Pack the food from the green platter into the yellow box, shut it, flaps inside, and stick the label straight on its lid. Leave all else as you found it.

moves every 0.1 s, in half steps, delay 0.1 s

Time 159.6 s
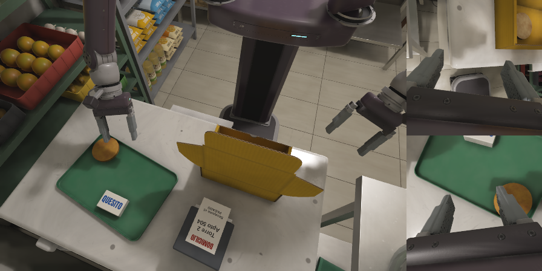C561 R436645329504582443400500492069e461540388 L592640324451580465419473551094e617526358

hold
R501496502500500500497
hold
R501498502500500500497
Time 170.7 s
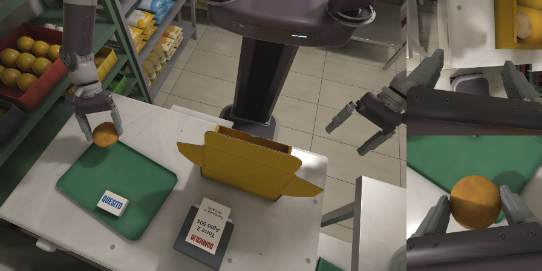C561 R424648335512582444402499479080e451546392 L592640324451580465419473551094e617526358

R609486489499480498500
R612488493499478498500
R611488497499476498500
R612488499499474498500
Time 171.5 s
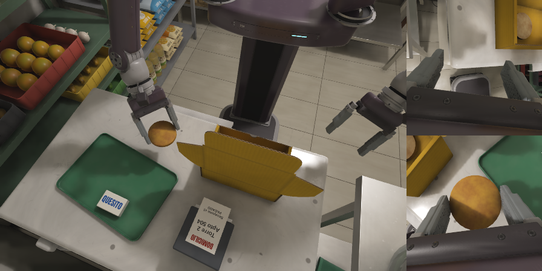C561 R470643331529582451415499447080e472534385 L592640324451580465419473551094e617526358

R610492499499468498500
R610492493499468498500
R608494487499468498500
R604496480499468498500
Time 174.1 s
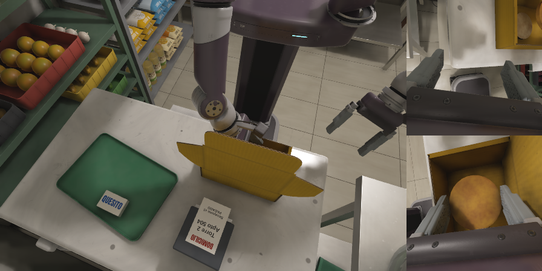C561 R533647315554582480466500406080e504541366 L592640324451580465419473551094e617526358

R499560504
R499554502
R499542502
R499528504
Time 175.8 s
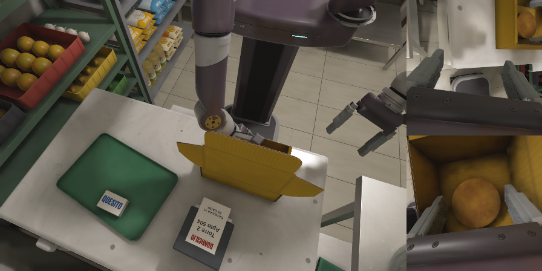C561 R533657316554582480466500406093e504551362 L592640324451580465419473551094e617526358

R476418517500512500500
R454434529499524498500
R436462540498532499500
R427486545498534499500
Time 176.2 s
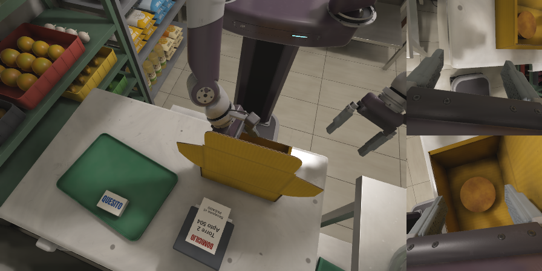C561 R526641319551581472454499411093e502536370 L593640324451580465419473551094e617526358

R427498543498536499500
R424500539498536499500
R422502533498536499500
R420502528498536499500e462498527
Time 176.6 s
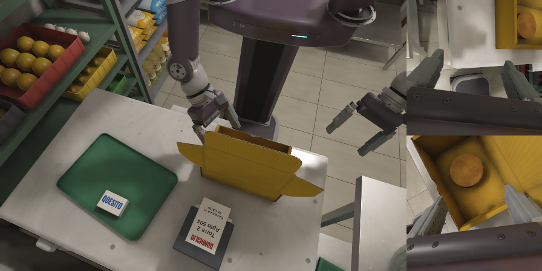C561 R510640328543580458433497426093e494531378 L592640324451580465419473551094e617526358

R420502517498538499500e463498523
R418504510498538499500e465502518
R416504502498536499500
R414504496498536499500
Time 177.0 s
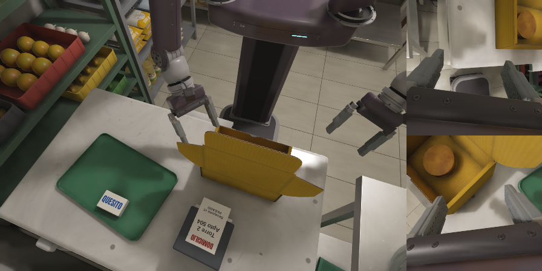C561 R493641330531578446415497447093e486531384 L592640324451580465419473551094e617526358

R411504491496538501500
R410504487496538501500
R410504481498538499500
R410506474498538499500
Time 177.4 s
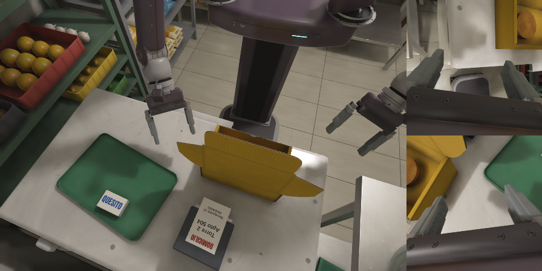C561 R474642328517577438404498471093e479533386 L592640324451580465419473551094e617526358

R411506468496538501500
R410506460496536501500
R412506449498536501500
R415506438498536501500
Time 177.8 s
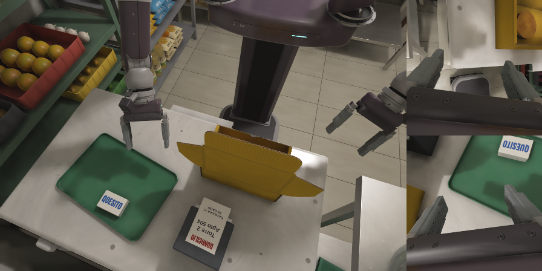C561 R455644320500575434400498497093e474538385 L592640324451580465419473551094e617526358

R424506425496534501500
R432508417496530501500
R438510415496526501500
R445512418496524501500
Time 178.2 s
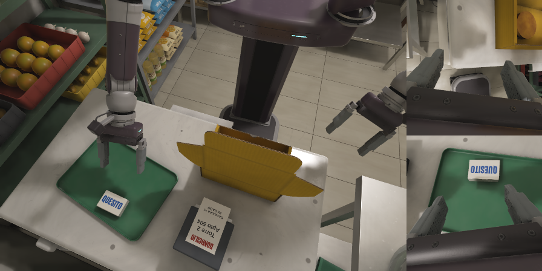C561 R439646304486574434402499520093e471546378 L592640324451580465419473551094e617526359

R455522427498518501500
R466532437498512501500
R477534452
R485532467
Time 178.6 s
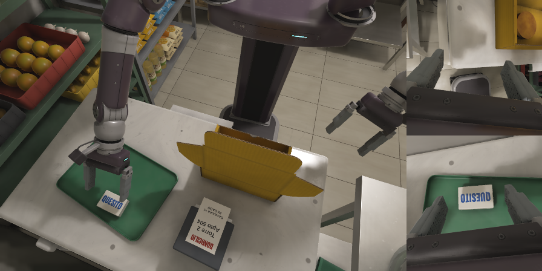C561 R431652290479574436405500531093e469558370 L592640324451580465419473551094e617526359

R493518481
hold
hold
hold
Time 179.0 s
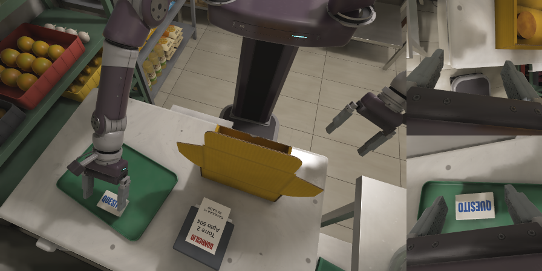C561 R429655286479574436405500531093e468565367 L592640324451580465419473551094e617526359

hold
hold
R503500503
hold
hold
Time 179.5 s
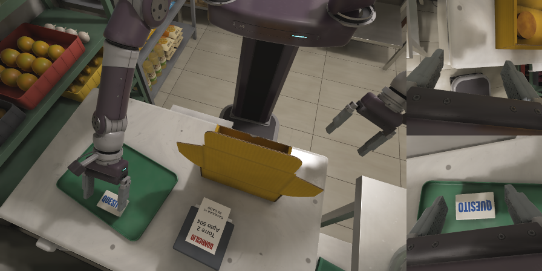C561 R429656286479573435405500531093e468565367 L592640324451580465419473551094e617526359

hold
R507510504
R510524506
R509530504
R505530503
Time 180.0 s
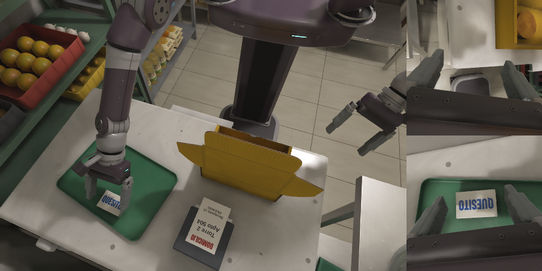C561 R430658287479573435405500531093e469568367 L592640324451580465419473551094e617526359

R503530503
R501526504
R501514504
hold
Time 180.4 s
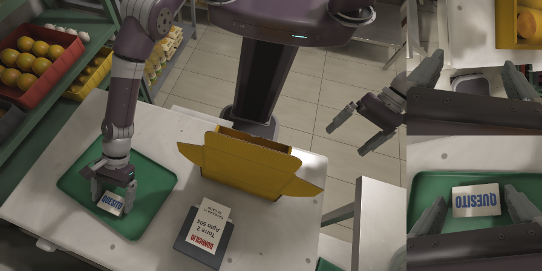C561 R431665287479573436405500531093e469574367 L592640324451580465419473551094e617526359

hold
R501498502498500501497
hold
R501498502500500500497
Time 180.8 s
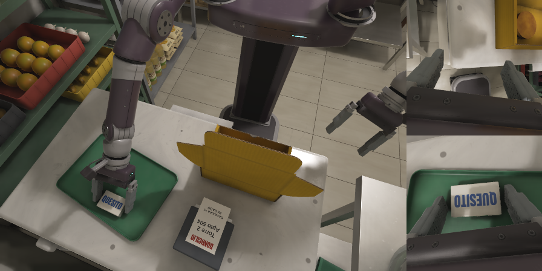C561 R431665287479573435405500531090e469575367 L592640324451580465419473551094e617526359

hold
R503498503500500500497
hold
R501498502501500502497
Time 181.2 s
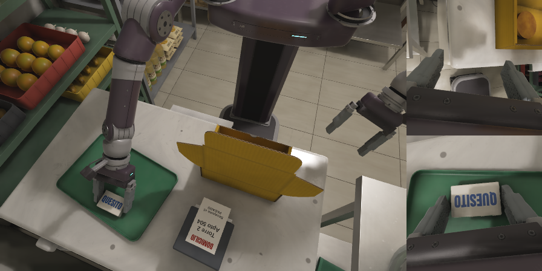C561 R431665287479573435405500531084e469575367 L592640324451580465419473551094e617526359

R501498502
R501498504500500500497
hold
R501498502500500500497
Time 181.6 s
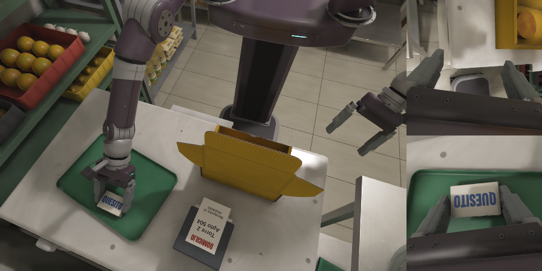C561 R431665287478573435405500531078e469575367 L592640324451580465419473551094e617526359

hold
R501498502500500500497
hold
R501498504500500500497
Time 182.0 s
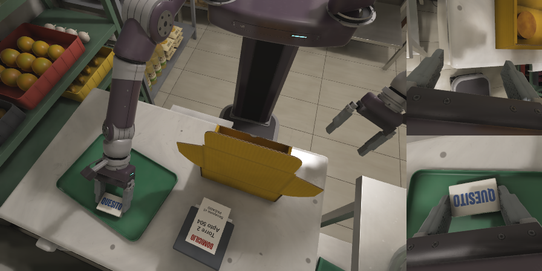C561 R431665287479573435405500531074e469575367 L592640324451580465419473551094e617526359

hold
R501498502500500500497
R501498502500500500497
R503498503500500500497
R503498503500500500497
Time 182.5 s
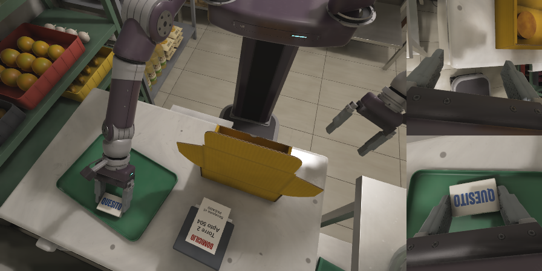C561 R431665287479573435405500531073e469575367 L592640324451580465419473551094e617526359

hold
R501498502500500500497
hold
hold
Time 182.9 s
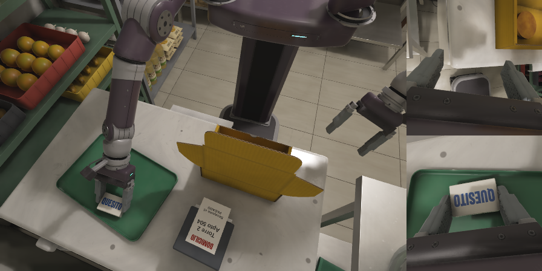C561 R431665287479573435405500531073e469575367 L592640324451580465419473551094e617526359

R502478506 L489474497498508499500
R505454509 L477446492493516498500
R511428524 L467422486491522496500
R520420544500496500497 L460408484488526495500
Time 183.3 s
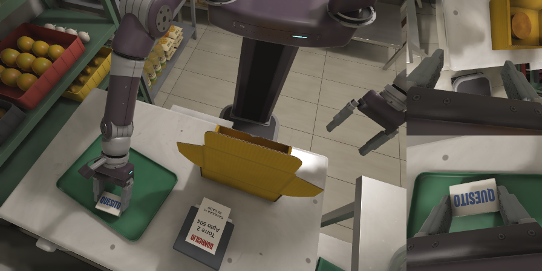C561 R431661287479573435405500531073e469570367 L590635322450580466421475556094e614522361

R539430566500490500500 L454404481486532495500
R557450580500482500500 L449406479486534495500
R569470587500476500500e514434544 L446418477486534495500e480474520
R575482585500474500500 L443436474486534495500
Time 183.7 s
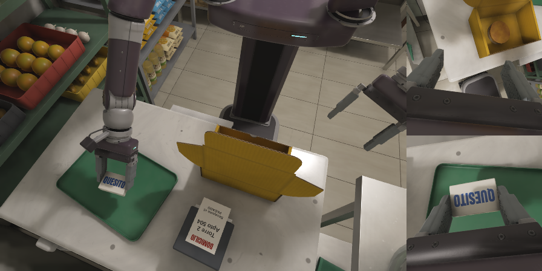C561 R438647299483573434403500525073e472552376 L580615318447579470435484574094e607509369

R582486581499470498500 L441460472486536493500
R589488576501466498500 L441480472486534495500
R592488564501464498500 L448492475487530497500
R593488554499462498500 L457496480489524497500
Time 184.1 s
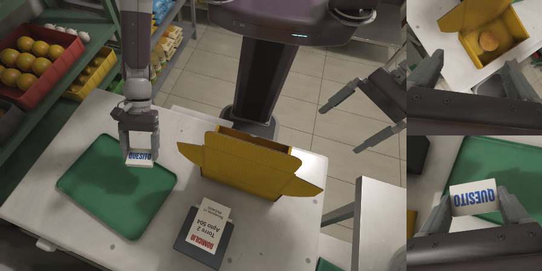C561 R455644316497573432400499504072e476542384 L567606313444579476455495589094e601506370

R592488543499460498500 L477498490491514498500
R590488536499460498500 L493498498496506501500
R589490530499460498500
R589490524499460498500
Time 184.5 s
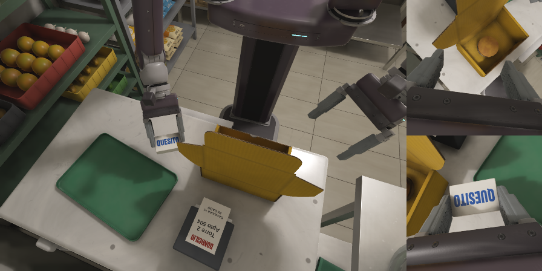C561 R474642325515573433403499477072e479536387 L561606310442579479466500594094e598508367

R587492516499460498500
R586492510499460498500
R585494506500460500500
R585494500500460500500
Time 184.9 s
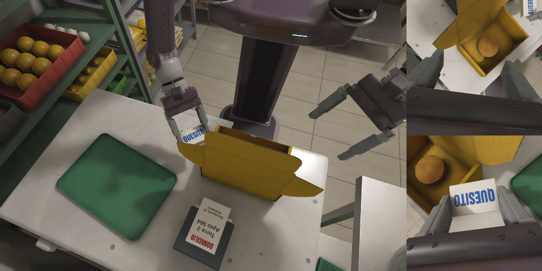C561 R492641329534573440413499450072e484534386 L561606310442579479466500594094e598508367

R585494492499460498500
R585496483499460498500
R584498473499462498500
R584500467499462498500
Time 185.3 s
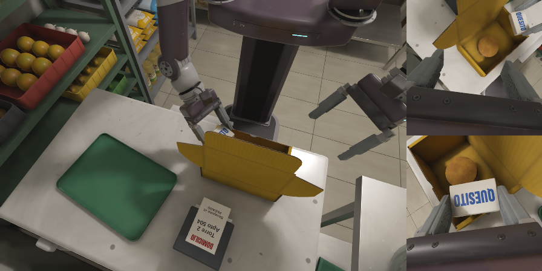C561 R510641327549573453431499428072e491535380 L561606310442579479466500594094e598508367

R585502463500460500500
R583502461498462501500
R571500464498468499500
R557500472499474498500
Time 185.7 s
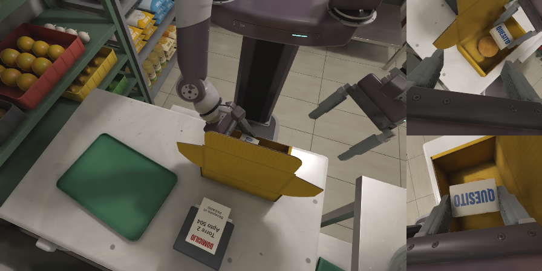C561 R528641319560573468454500411072e499539371 L562606310442579479466500594094e598508367

R533498485499484498500
hold
hold
hold
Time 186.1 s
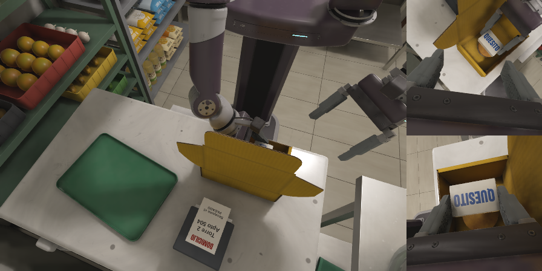C561 R536642315564573476465500406072e503542367 L562606309442579479466500594094e598508367

hold
hold
L499498504
hold
hold
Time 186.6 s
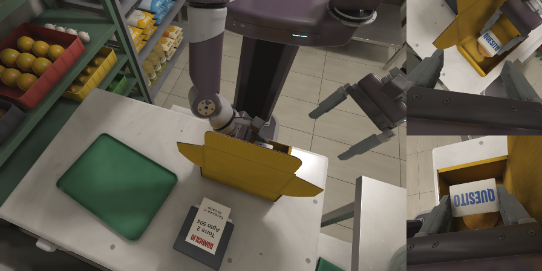C561 R536642315564573476465500406072e503542367 L562606310442579479466500594094e598508367

hold
R498516501 L501498502
R498538501
R498558501501498502500
R499564502
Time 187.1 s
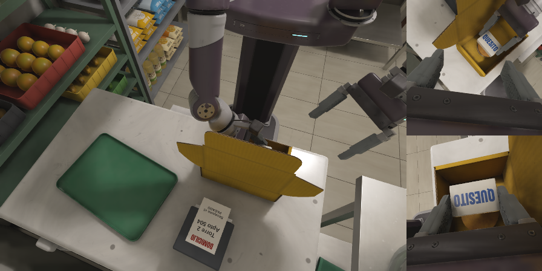C561 R536646315564573476465500406072e502546366 L562606310442579479466500594094e598508367

R501554502500500500500
R501536502
R499516502
hold
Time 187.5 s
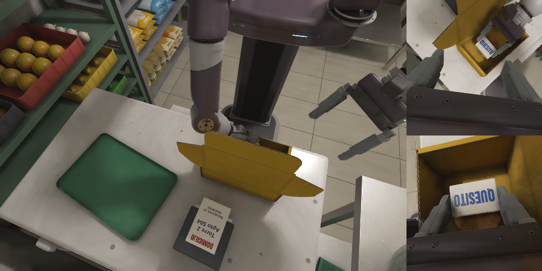C561 R536657314564573477466500406072e502556363 L562606310442579479466500594094e598508367

hold
hold
R501498502500500500516 L484486500491510498460
L467476499483522498460
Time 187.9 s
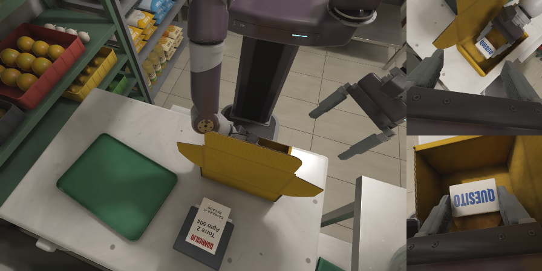C561 R536658314564573477466500406072e502556363 L562606310442579479466500594094e598508367

L456470499479528497460
R499496504 L454468498477530498480
R499482502 L455466495477530500500
R499468502496500501500 L456468497477532500500
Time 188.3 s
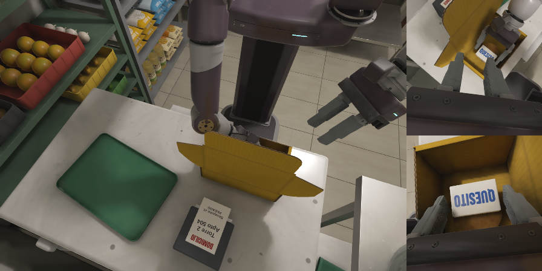C561 R536658314564573477466500406088e502556363 L553600309439577479484515598034e596506370

R495464505487500506500 L456468497475532499500
R490470511478502512500 L454468498477530498500
R487474512473502514500 L454466498477530500500
R485480512473500514500 L451468497477530500500
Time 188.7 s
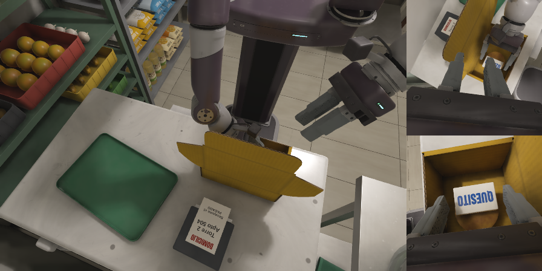C561 R535651315560574470465490407088e503549367 L544593308436574480507531595034e593506371

R485482512473500516500 L442472491477528500500
R484482510471502516500 L428476486479526499500
R487482512471502514500 L420488480485518500500
R487484514475500513500 L419502476
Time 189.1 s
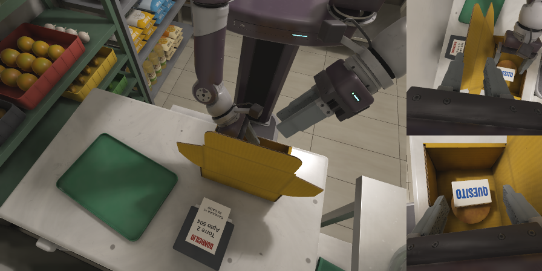C561 R531647317552572453467467412088e504544375 L531588306432571483527546585034e588507370

R495492518482500511500e506496521 L441524483
R501500520 L468542490
R504502514 L491548496
R502502508500500500500 L500544500
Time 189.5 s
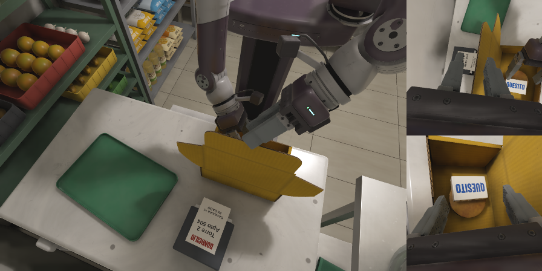C561 R530646320546568444469453417088e505542381 L518592302432571483530548582034e582512364

L502526501
hold
hold
hold
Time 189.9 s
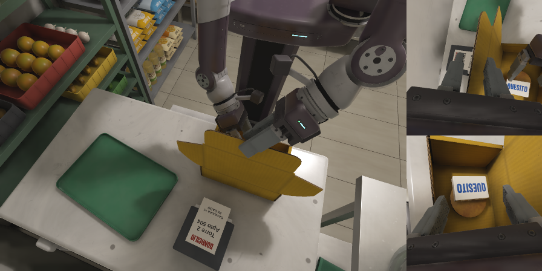C561 R530646321546568444469453417088e505542381 L518599302431571483529548583034e580515361

L501498504500500500496
hold
L501498502500500500496
L501498502500500500496
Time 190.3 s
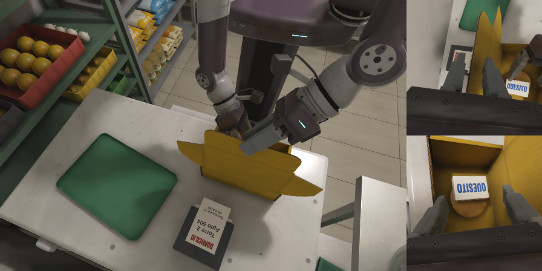C561 R530646321546568444469453417088e505542381 L518599302431571483529548583029e581515362

L501498502500500500496
L501498502500500500496
L501498502500500500496
L501498502500500500496
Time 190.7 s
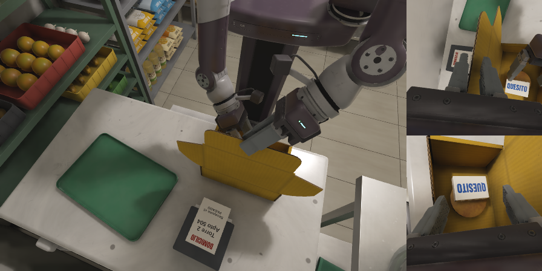C561 R530646321546568444469453417088e505542381 L518599302431571483529548583021e580515361

L501498502500500500496
L501498504498500501496
L501498504498500501496
L501498502500500500496
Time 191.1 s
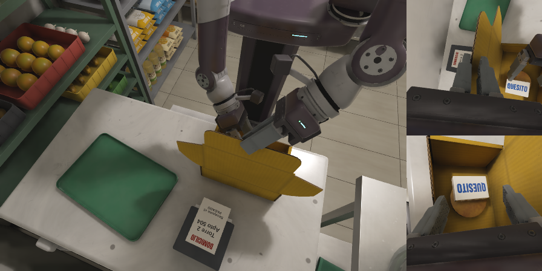C561 R530646321546568444469453417088e505542381 L518599302431571483529549582014e581515361

hold
L501498502500500500497
hold
L501498502498500501497
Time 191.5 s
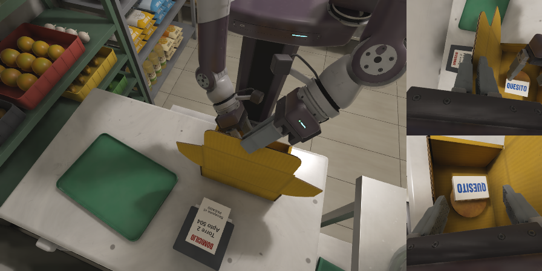C561 R530646321546568444469453417088e505543381 L518598302432571484530548583012e581515361

hold
L498498501498500501497
R501500504
R502500506 L497500505498502501500
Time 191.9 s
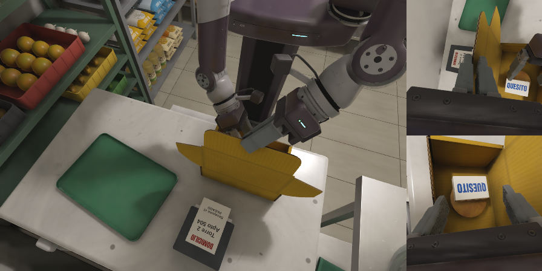C561 R530646321546568444469453417088e505543381 L518598302432571483530548582010e581515361

R502500508 L496500509498504501500
L496500509
L498500507500502500497
L500502506
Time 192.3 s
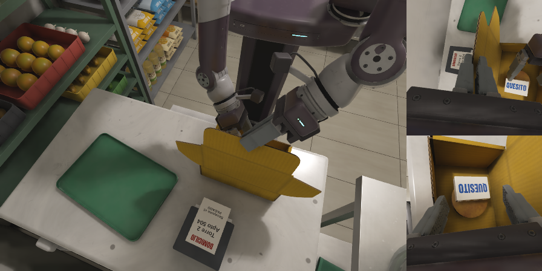C561 R530646322546569444469453417088e505542381 L518599303431571485532548582009e580515362

L500504506498500501500
L500508506
L500512506
L500518508
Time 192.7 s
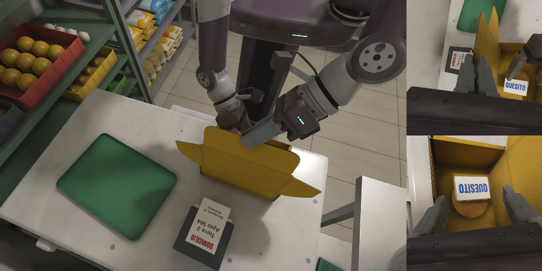C561 R530646322546568444469453417088e505543381 L518599304431571484532549581008e581515362

L500522508
L501530510502500499497
L502536514
L502536516
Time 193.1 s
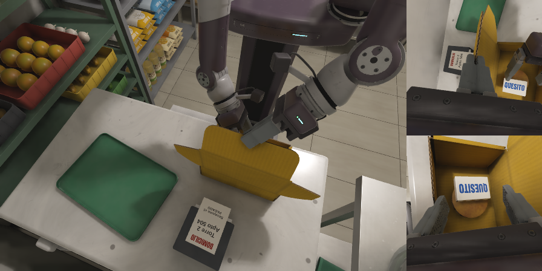C561 R530646322546568444469453417088e505543381 L518601305431570484531549581003e581515362

L503540520
L503544520
L503550520
L503554518507500496497
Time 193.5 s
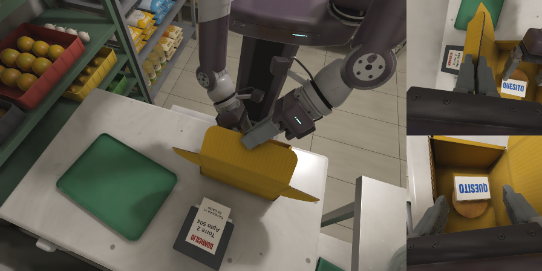C561 R530646322546568444469453417088e505543381 L519605307430569482531552580010e581517362

L502554516507500496497
L502552516510500497496
L502544514510500497496
L501532512508500498496
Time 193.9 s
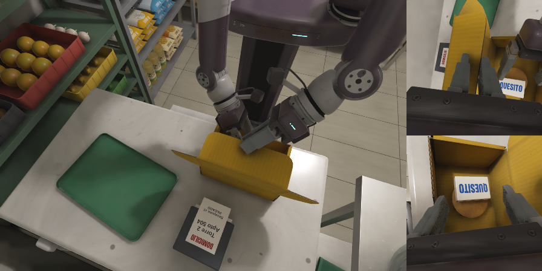C561 R530646322546569444469453417088e505543381 L520613309430570482531551580019e580521361

L500514506506500498496
hold
L499502504
hold
